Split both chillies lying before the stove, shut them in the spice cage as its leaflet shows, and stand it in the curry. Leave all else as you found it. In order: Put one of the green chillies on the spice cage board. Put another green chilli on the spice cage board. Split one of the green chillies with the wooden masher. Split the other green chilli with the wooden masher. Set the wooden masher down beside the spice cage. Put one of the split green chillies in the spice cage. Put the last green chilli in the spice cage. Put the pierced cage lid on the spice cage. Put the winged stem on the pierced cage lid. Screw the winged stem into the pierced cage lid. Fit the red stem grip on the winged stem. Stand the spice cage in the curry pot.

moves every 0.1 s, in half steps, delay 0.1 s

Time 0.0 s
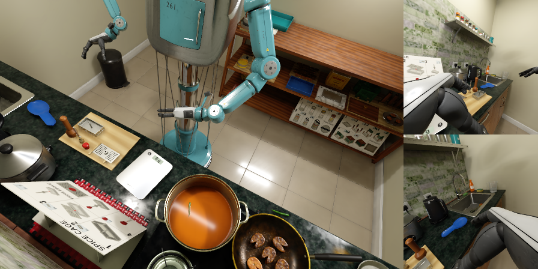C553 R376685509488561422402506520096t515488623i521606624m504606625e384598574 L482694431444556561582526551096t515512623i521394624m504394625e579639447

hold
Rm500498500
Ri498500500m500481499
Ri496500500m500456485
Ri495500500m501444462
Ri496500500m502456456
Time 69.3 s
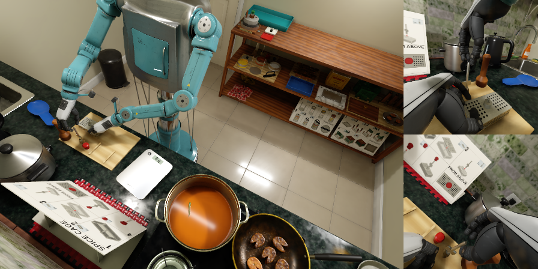C553 R371713415500600500453500412025t515527624i523566626m506567626e374677508 L386733432441567545560500580012t518472607i518434608m506457574e497675429

R500568500 L497520503
R502562501t500501501i500496500m500496500 L499518502
R502548501t500504501i500494500m500494500
R500534500t500504500i500494499m500494499 L502508501500500500500m500500501
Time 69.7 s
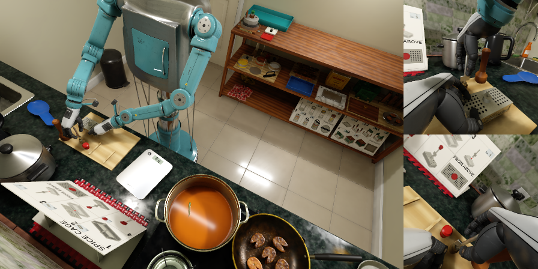C553 R371727415500600501453501412024t515527624i523566626m506566626e377679509 L385737432441567545560500580012t518472606i518434607m506457574e494677433

R498518499t500506500i500493500m500494500
Rt500506500i500494500m500494500
Rm500495500 Lt499500500
Rt500505500i500493500m500494500 Li499500501
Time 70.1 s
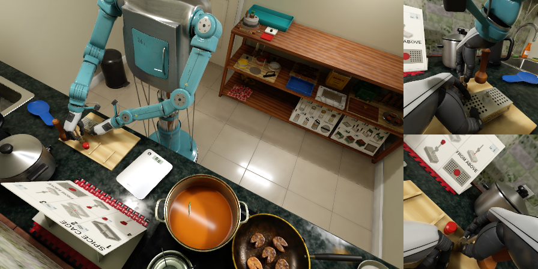C553 R371731415500600500453500412013t515532625i523559626m506560626e378680509 L385737432440567545560501580011t518472606i518434607m506457574e494677433

Rt500506500i500494500m500494500 Lt498500500
Rt500502499i500496499m500497499 Lm499499500
R500502500t500506498i499498498
R500502500t501510496i499497498m499497497
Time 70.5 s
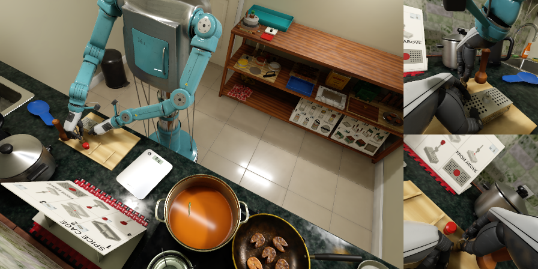C553 R371731415500600500453500412004t515535625i524553627m507554627e378680509 L385737432440567545560501580011t518472606i517434607m506457574e494677433

R500498500t502514495i499499498m499496497
R500492500 Lm501500500
R497476501i500498498 Li499500502
R499458504t501510497i499495498e483492505
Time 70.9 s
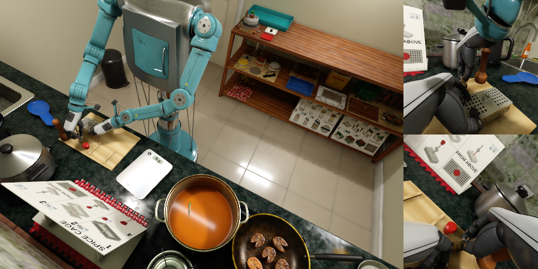C553 R371731415500600500453500412002t515537624i523553626m506555625e378680509 L385737432440567545560501580012t518472606i517434607m506456574e494677433

R505442517i499494498e478492515 Lt498499501
R508436532500494500500
R510450544500476500500
R512470549500456500500
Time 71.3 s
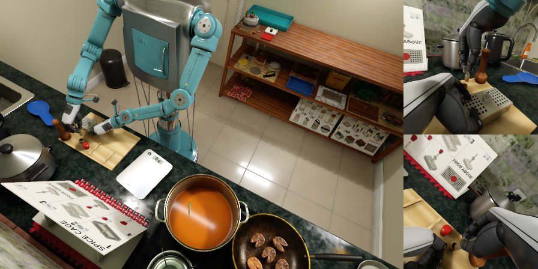C553 R372720418500600500454500411002t515537624i524554626m506555625e374678513 L385737432440566545560501580011t517472607i517435608m507456574e494677433

R512486549500444500500
R511494546501440498500
R509498546503438499500 Li499500500
R510498544501440498500 Lt499500500
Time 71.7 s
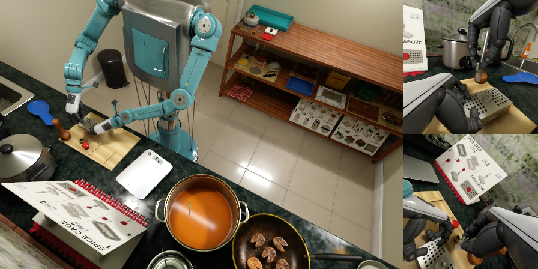C553 R374715427499600500484499401002t515537624i524554626m506555625e364674524 L385737432440567545560501580011t517471607i517435608m507456574e494677433

R509500535501450498500
R506500525501464498500
R502500513500480500500
Lt499501500i500499500
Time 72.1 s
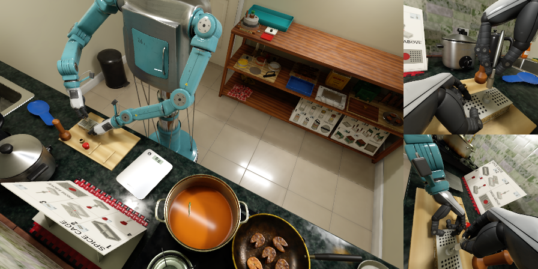C553 R376715436500600500522500402002t515537624i524554626m506555625e357668530 L385737432440567545560501580011t517471607i517435608m507456574e494677433

hold
R498500499501500498500
hold
hold
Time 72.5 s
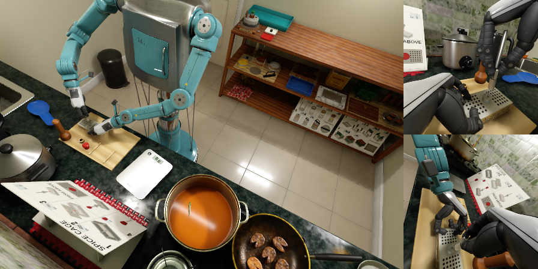C553 R377715437500600500528500404002t515537624i524554626m506555625e357667530 L385737432440567545560501580011t518471606i518434607m507456574e494677433

R501508498497500501500 Lm499500500
R503518499496500501500 Lt498501501
R503522499
R500518500
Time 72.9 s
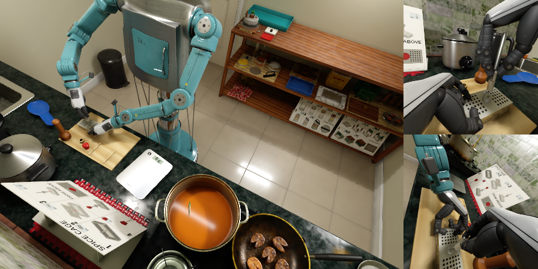C553 R377716437500600499528499404002t515537624i524554626m506555625e357668531 L385737432440567545560501580011t518471606i518434607m506456574e494677433

R500516500 Li499500501
R500514500
R498508499
hold
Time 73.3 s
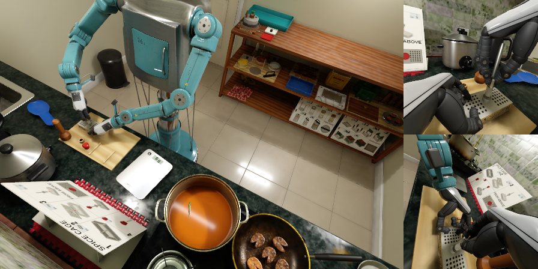C553 R377720437500600498528498404002t515537624i524554626m506555625e358669531 L385737433440567545560500580011t517471606i518434607m506456574e494677433

Lt498502501
hold
R498502499500506500500
R498502499500534500500
R498502499501564498500 Li499499501
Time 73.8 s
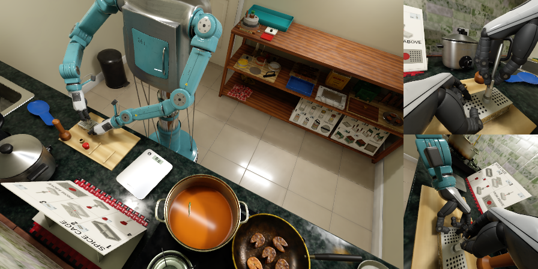C553 R377720436500600498524498403002t515537624i524554626m506555625e359669531 L385737432440567545560501580011t517472606i517435608m506456574e494677433

R498502499501580498500
R497504501500578500500t500506498i499496498m500495498
R497502501500552500500t500502499i500499499m500498499
Rt500499500i500501500m500501500
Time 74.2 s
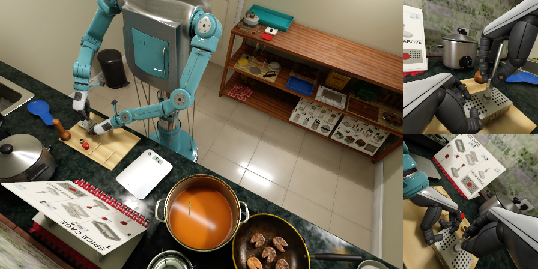C553 R377720436500600498472498404002t515538624i524554625m506556625e369678532 L385737433440566545560501580011t517472606i517435608m506456574e494677433

Rt500499500i500501500 Li499499500
Rt500498500i500502500m500502500
Rt500497500i500503500m500502500
R500502500500500500500t500494500i500508500m500505500
Rt500489500i500513500m500512499
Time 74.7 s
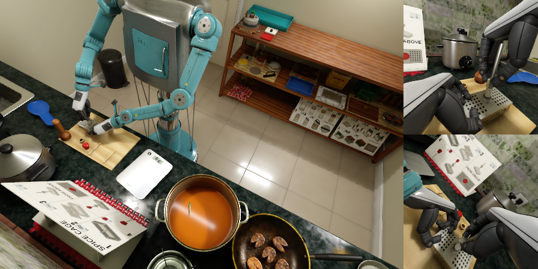C553 R377720437500600498468499405007t515536624i524556625m506558626e371680532 L385737433440566545560500580011t517472606i517434608m506456574e494677433

Rt500485501i500516500m500515500
Rt500485500i500515500m500515500
Rt500490500i500510500
R500500500 Lt499502501i499499501
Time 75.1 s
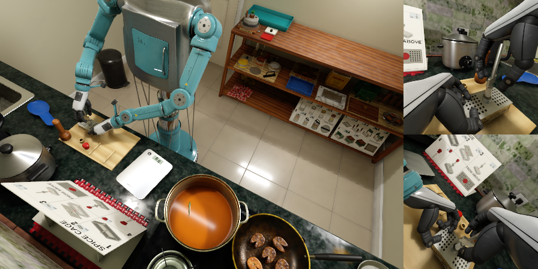C553 R377721437500600498467498405032t515523625i524570625m506571625e371680532 L385737433440566545560500580011t517472606i517434608m506456574e494677433

hold
hold
hold
R496500492499500497500
R492498487496500492500
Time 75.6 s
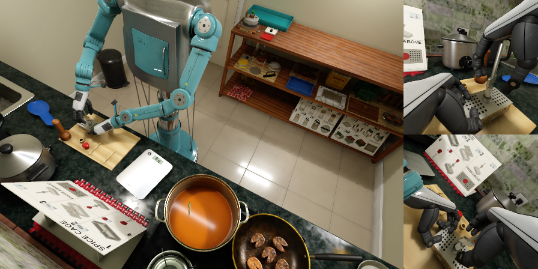C553 R377721437500600498468498405047t515516624i524577625m506577625e371680532 L385737433440567545560500580011t517472606i517435608m506456574e494677433

R490498481497500490500
R491498482498500493500
R505502480508500507500
R516504480519502519500
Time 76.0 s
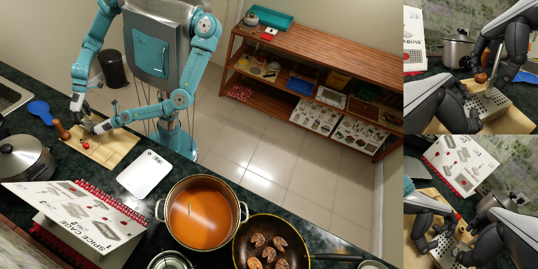C553 R375720433505600497468499405047t515516624i524577625m506577625e370679530 L385737433440567545560501580011t517472606i517435608m506456574e494677433

R516506474529504519500 Lt499501500
R506508470535504510500
R495510471537504498500
R488510473534502487500t501503500
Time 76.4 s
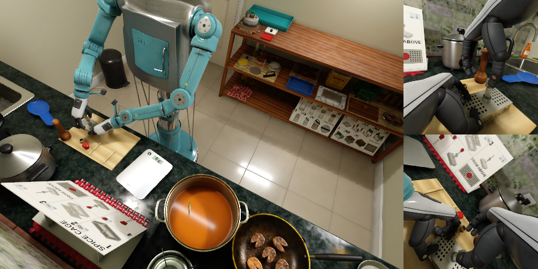C553 R377722429494599515465513407049t514514624i524577625m506577625e374679516 L385737433440567545560501580011t517472606i517434608m506456574e494677433

R480508478526502475500t501504500
R473508486515504465500t500505500
R469506498503504463500t499505500 Lt499501500
R468502506489504464500t498505500
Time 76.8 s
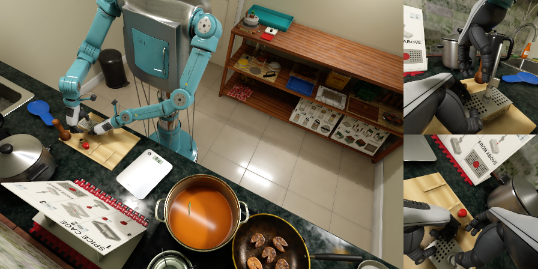C553 R375723426510593534468536413049t517514625i524577625m506577625e374675503 L385737433440567545560501580011t517472606i517434608m506456574e494677433

R473498516478504471500
R478496526469504479500t496502500
R487494531463502489500
R497492533463502502500t496498500 Lt499501500
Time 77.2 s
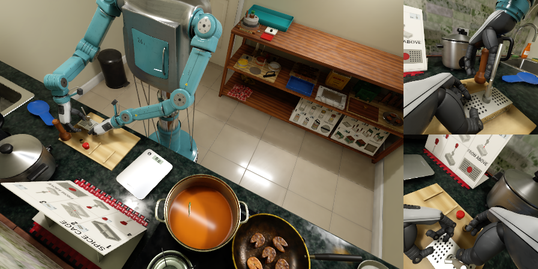C553 R371723427529592525472533410043t518520625i524577625m506577625e371676511 L385737433440566545560501580012t517472606i517435608m506456574e494677433

R511492529467504516500t497496500
R521492524474504527500t498494500
R529494514484502533500t499493500
R533496503496502537500t501493500 Lt500499501i500501500
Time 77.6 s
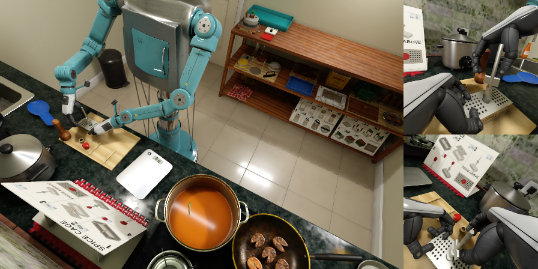C553 R372721432522598499469506405042t512521624i524577625m506577625e374681528 L385737433440567545560501580012t517473605i517435607m506456574e494677433

R532500492509502535500t502494500 Lt500497500i500504499m501500497
R528504482521504531500t504495500 Lt501496499i501505498
R518506474531504520500t505498500 Lt500496499m500500497
R507508468535504508500t505500500 Lt500498500i500501500m500500497
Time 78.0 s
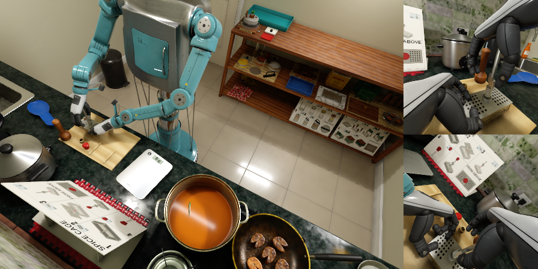C553 R377721432498600504467503406049t511513624i524577625m506577625e379684524 L385737433440567545560501580009t518471605i518437607m506456572e494677433

R496508469535504496500t505502501 Lt499503502i499496502m500500503
R488510473533504484500t504504501 Lm500501504
R479508480525502473500t503506500 Lt499504502m500501505
R472506488514502467500t501507500 Lt499504501i499497501m500500503
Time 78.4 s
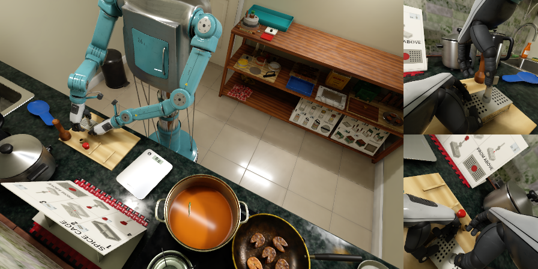C553 R377723427498597526465523409053t516510624i524577625m506577625e381680507 L385737433440567545560501580007t518469605i518437607m506456572e494677433

R469504498500504464500t499507500 Li500497501m500499502
R469502508489504464500t498507500 Li499497501
R474498519478504471500t497505499 Li499497501
R480496527469504480500t495503499 Lt498502501i499497501
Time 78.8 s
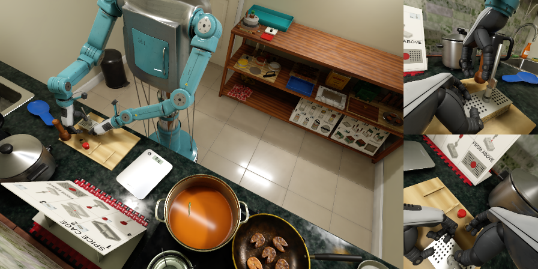C553 R372723426524592531472537412046t520517625i524577625m506577625e378677503 L385737433440567545560501580011t518472606i518435607m506456576e494677433

R489494530462504493500t494500499 Lm500500499
R499494532462502506500t494497500
R511492529468502518500t496495500 Li499498502
R521492524475504527500t497494501
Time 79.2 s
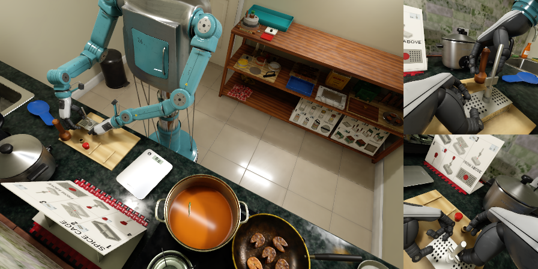C553 R370722430531595508472517406040t515523623i524577625m506577625e378682519 L385737433440567545560501580012t518473606i517434607m506456575e494677433

R529494514486504533500t499493501 Lt498501501m500500499
R533498503498502535500t501493501
R531502490511502534500t502494501
R526504480524504530500t504495501
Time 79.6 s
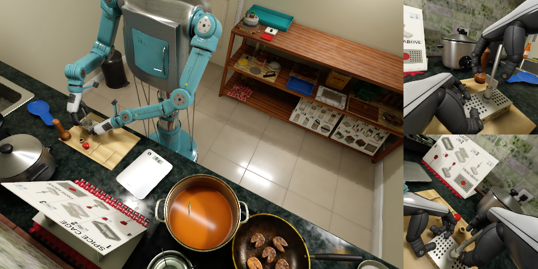C553 R374721433509600497468500405045t511517624i524577625m506577625e384686528 L385737433440567545560501580012t518473607i517434608m506456574e494677433

R516506472531504520500 Lt498500500
R507508468535504508500t505500500e497480412
R495510471535502496500t505503500e479468414
R486510474533502484500e466460422
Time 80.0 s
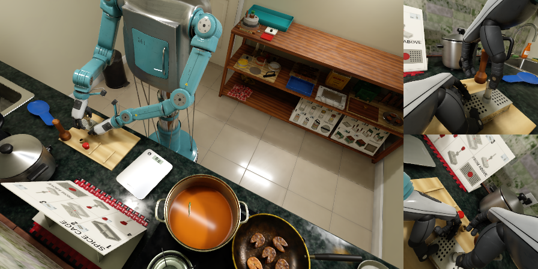C553 R377722430495599514465511407052t512511625i524577625m506577625e387685514 L385737433440567545560501580012t518472607i517434608m506456574e494677433

R477508481523504472500t503506500e460462444 Li500499501
R470506487513504464500t502507499
R468502499498504463500t500508499
R471500509487504466500t498507499
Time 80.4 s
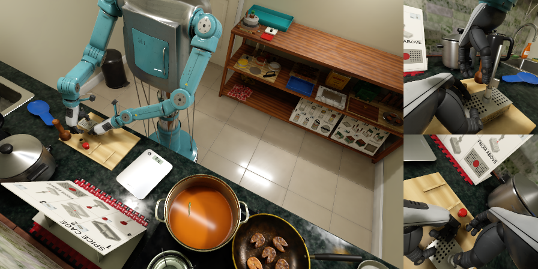C553 R375724426509594534467535412051t518512625i524577625m506577625e380678502 L385737433440566545560501580012t518472606i517434608m506456574e494677433

R474498519476504472500t497505499
R480496527469502480500t495502500 Li499500501
R491494531464502494500
R499494532465504504500t494498501
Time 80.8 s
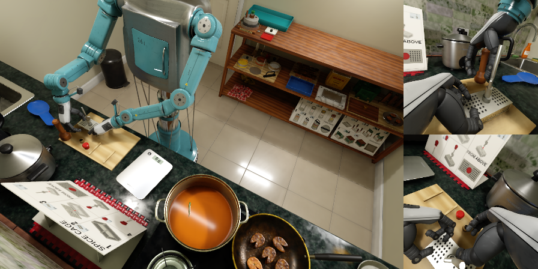C553 R371723428532593520473529408042t519521624i524577625m506577625e377680510 L385737433440566545560500580012t518472606i518434608m506456574e494677433

R503496522476502507500t496496501
Rt497493501 Lt498499500
Rt499493500
Rt500493500
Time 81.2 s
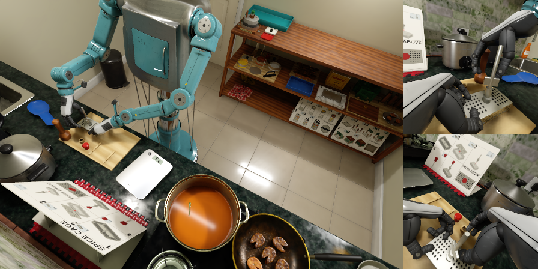C553 R371722431529596504471512405042t513521624i524577625m506577625e379684522 L385737433440567545560501580012t517472606i517434608m506456574e494677433

Rt500493500
Rt501495500 Li499500500
Rt502496500
Rt503496500
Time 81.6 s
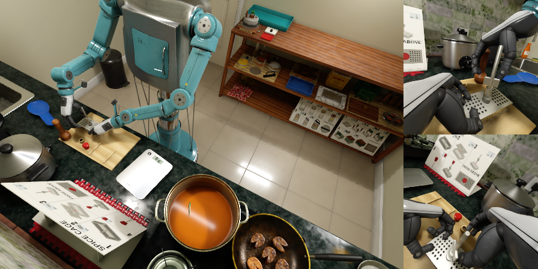C553 R371722431529595504471513405047t512516624i524577625m506577625e379684522 L385737433440566545560501580012t517472606i517434608m506456574e494677433

hold
R507498505495502507500t503498501
R517494512486504521500
R526492511487502531500t503499501
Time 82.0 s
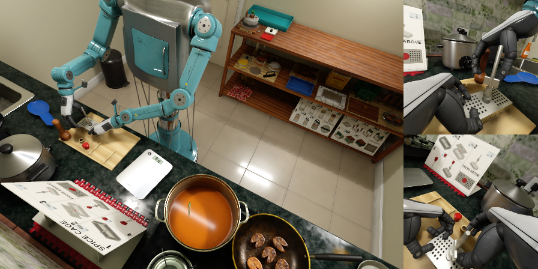C553 R371722432528596503471511405048t514515624i524577625m506577625e380684523 L384737433440566545560500580012t517472606i517434608m506456574e494677433

R530494504496502537500 Lt499499500
R531498492507504534500t503499500
R528502480519504530500t503500500
R518504472528504523500
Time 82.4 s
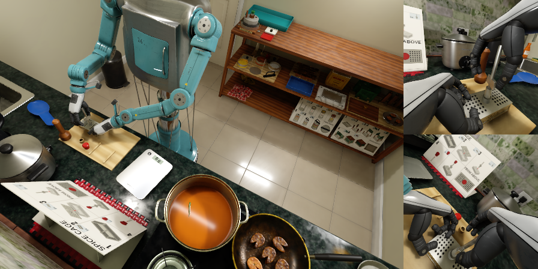C553 R376721433504600499468500405049t515514625i524577625m506577625e386687527 L385737433440567545560501580011t517472606i517434608m506456574e494677433

R507508468536504513500t502502500
R496510469537504498500t502503500e481470410
R487510470534504487500t501504500e465460418
R478508477526504475500t501505499e458458439
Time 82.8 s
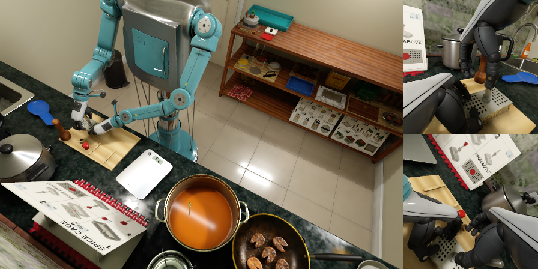C553 R378723428495597522465519408050t516513625i524577625m506577625e387684511 L385737433440567545560501580011t517472606i517434608m506456574e494677433

R473506486515502465500e465466460
R469504498503502463500t499506499 Li500501500
R468500506489504464500
R473498516479504469500t497503500
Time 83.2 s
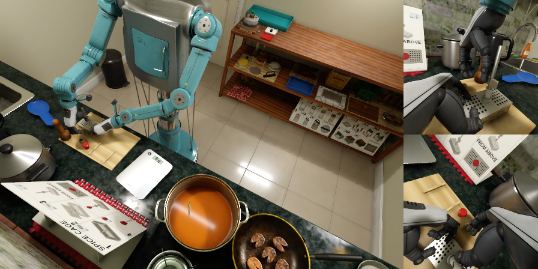C553 R374724426514593535469537413047t518515624i524577625m506577625e380677502 L385737433440566545560501580011t517472606i517434608m506456574e494677433

R479496524469504479500t496501500
R489494530463504491500t495499500
R499492534463504504500
R508492531467502516500t496496501
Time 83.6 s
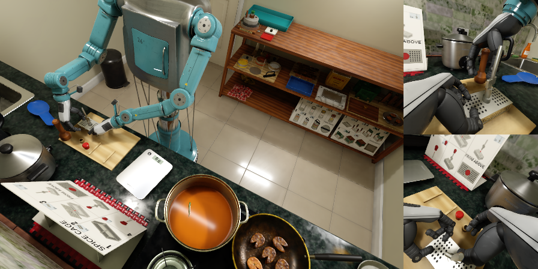C553 R370723429532593515472525407042t517521624i524577625m506577625e378681513 L384737433440566545560500580011t518471606i518435608m506456574e494677433

R519492524474502527500t498494501
R525494519484502528500t499493501 Lt498500501
R526498518497500527500
R524502517504500525500t502495500
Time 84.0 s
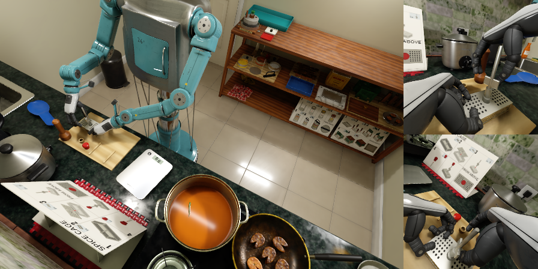C553 R373722433517598497469502405044t512519624i524577625m506577625e383686528 L385737433440567545560500580011t518471606i518435608m506456574e494677433

R523502514507500524500
R516502510504472518500t503500500
R507502505501428509500i500499500m500499500 Li499500500
R497502501501398503500t501506500i500495500m500495500 Lt498501500
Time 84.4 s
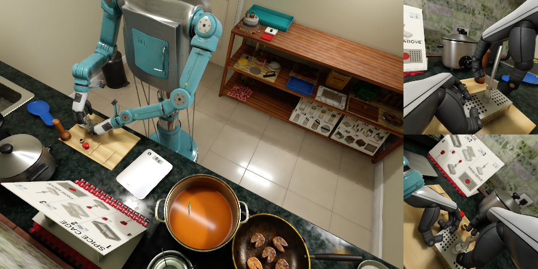C553 R377722436501600500476500403049t514514624i524577625m506577625e385687531 L385737433440566545560500580010t518471607i518435608m506456574e494677433

R496498501501390498500e408446478
R496498499501390498500t500505500i500495500m500495500
R497498497499390497500t500505500i500495500m500495500 Lt498501501i499499501
R496498499499388497500t500504500i500495500m500495500
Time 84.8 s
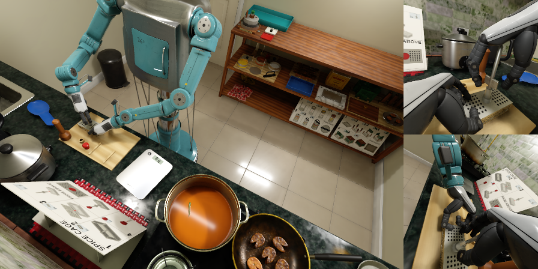C553 R377722437499600501549501413039t515519624i524572625m506573625e367677527 L385737433440567545560500580011t517471606i517435607m506456574e494677433

R498498499499388496500t500504500i500495500m500495500
R499496497501416498500t500505500i500495500m500495500 Lt498502501
R499496497501460498500t500505500i500495500m500495500
R500498500501514498500t500505500i500495500m500495500
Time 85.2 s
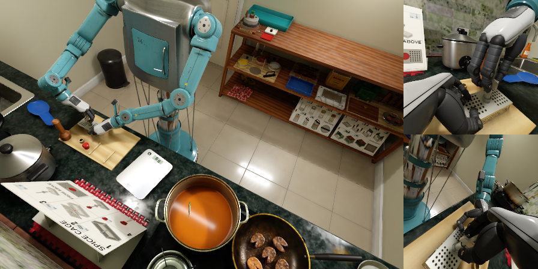C553 R377722437499600500595500468028t515524625i524566625m506567625e363669510 L385737433440566545560500580011t518471606i517435608m506456574e494677433

R500500500500562500500t500505500i500494500m500495500
R498502499500590500500t500505500i500494500m500495500e510534580
R498500499500600500500t500505500i500494500m500495500
R498500499500600500500t500505500i500494500m500495500
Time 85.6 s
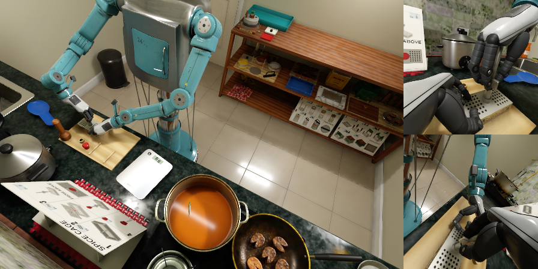C553 R377722437500600500579501439016t515530625i524560626m506561626e363672519 L385737433440567545560500580011t518471606i517435608m506456574e494677433

R500500500498598499500t500505500i500494500m500499500e541536559
R499500502498598499500t500505500i500494500m500499499 Li499498501
R500500500500600500500t500501500i500498500m500497499 Lt498502500
R498502499500600500500t501504499i499498499m500493498e594550504
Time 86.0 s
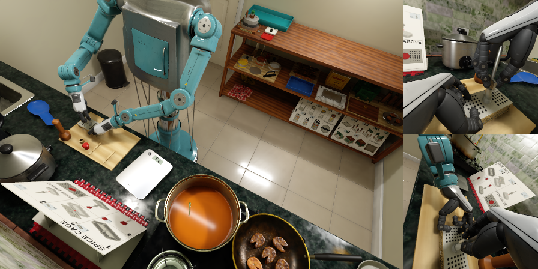C553 R377722437500600500520500402008t515534625i524553626m507561627e371680531 L385737433440566545560500580011t518471606i517435608m506456574e494677433

R500502500499600502500t501507497i498497498m499491496
R499502502501600503500t501510496i499496498m499491496
R502502501502600501500e566518457 Lt498501500
R502502501502600501500e516500448
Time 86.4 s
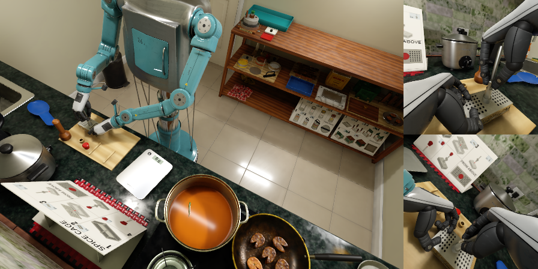C553 R377722436500600499450500413005t515536624i523551625m507560626e392689529 L384737433440566545560501580011t517472606i517435608m506456574e494677433

R500500500502600501500i499498499e489490435 Lt499501499
R500500500502600501500e506488424
R500500500502600501500
R502500501502576501500t504509498i500501500m499492497
